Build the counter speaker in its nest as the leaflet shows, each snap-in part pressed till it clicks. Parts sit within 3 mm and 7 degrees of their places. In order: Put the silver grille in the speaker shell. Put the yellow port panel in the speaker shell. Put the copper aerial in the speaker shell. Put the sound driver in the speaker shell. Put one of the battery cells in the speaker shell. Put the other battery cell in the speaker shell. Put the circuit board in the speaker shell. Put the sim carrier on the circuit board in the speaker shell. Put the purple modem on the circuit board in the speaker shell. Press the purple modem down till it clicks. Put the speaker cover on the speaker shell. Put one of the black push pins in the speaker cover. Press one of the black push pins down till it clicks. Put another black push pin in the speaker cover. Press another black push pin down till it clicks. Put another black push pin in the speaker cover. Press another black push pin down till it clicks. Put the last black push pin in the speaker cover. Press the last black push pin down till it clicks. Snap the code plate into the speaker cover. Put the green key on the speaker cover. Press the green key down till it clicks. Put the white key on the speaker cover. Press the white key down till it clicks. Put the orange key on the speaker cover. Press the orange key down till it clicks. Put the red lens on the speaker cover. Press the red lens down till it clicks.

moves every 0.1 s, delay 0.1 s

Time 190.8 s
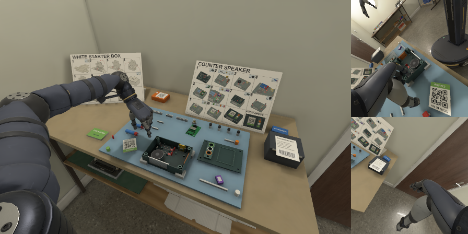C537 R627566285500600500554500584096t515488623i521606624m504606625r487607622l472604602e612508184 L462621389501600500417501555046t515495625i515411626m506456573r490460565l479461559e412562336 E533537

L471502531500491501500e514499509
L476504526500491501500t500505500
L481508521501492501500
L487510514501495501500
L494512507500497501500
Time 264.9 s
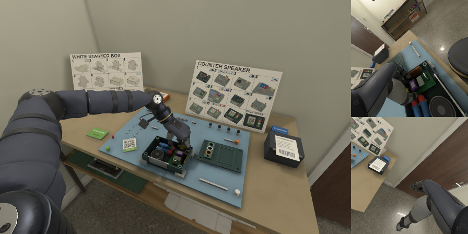C537 R627566285500600500554500584096t515488623i521606624m504606625r487607622l472604602e612508185 L503628367501600500408501539028t515481625i515420625m506457574r490460566l479461559e417561339 E533537

L489502505i500506500
L495505502
L500506500i500502500
L501506500
L500506501
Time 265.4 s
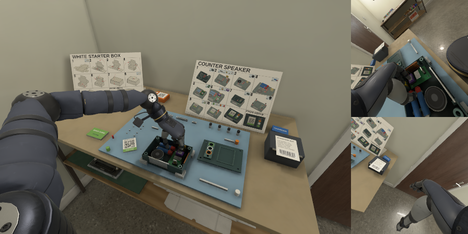C537 R627566285500600500554500584096t515488623i521606624m504606625r487607622l472604602e612508184 L499630368501600500408501539024t515480625i515426625m506457574r490460566l479461559e416562338 E533537

L499508501
L498511501
L498514501
L498514501
hold
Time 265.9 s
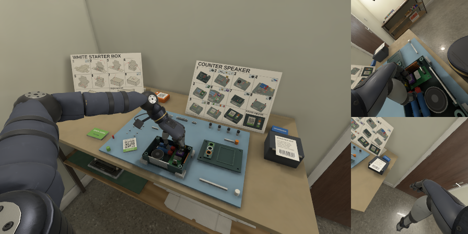C537 R627566285500600500554500584096t515488623i521606624m504606625r487607622l472604602e612508185 L500631369503600500408503539023t515480625i515428625m506457574r490460566l479461559e416563339 E533537

hold
L498514501i500498501
L499515500
L498516499
L496515499i499496502
L493515499i499494502
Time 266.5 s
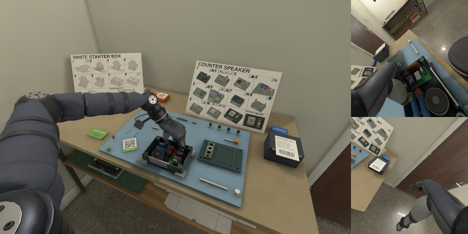C537 R627566286500600500554500584096t515488623i521606624m504606625r487607622l472604602e612508185 L501631369504600500408503539021t515480625i515430624m506457574r490460566l479461559e416563339 E533537

L492515501
L494516502i500494502
L496516503
L497516503
L499516503i500498501
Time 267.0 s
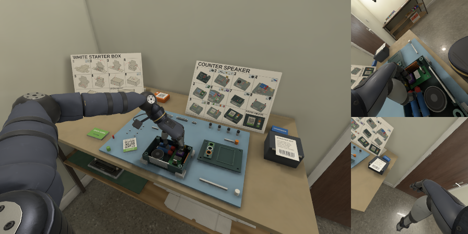C537 R627565286500600500554500584096t515488623i521606624m504606625r487607622l472604602e612508185 L499630370504600500408504539024t515480625i515425626m506457574r490460566l479461559e416563339 E533537

L501516503i500498501
L502516501
L501516500
L499516499
L496516500
